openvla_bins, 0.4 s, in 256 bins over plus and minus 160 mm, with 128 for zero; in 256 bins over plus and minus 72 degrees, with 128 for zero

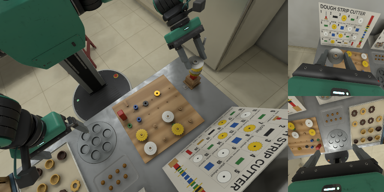R -221 131 427, 12 43 90, -81 56 -16, 110. L 172 -117 502, 49 83 28, -83 54 -14, 52. Camera 1457, -13 -43 -90

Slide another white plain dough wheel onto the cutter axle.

128 128 128 128 128 128 255 150 65 117 127 129 128 99
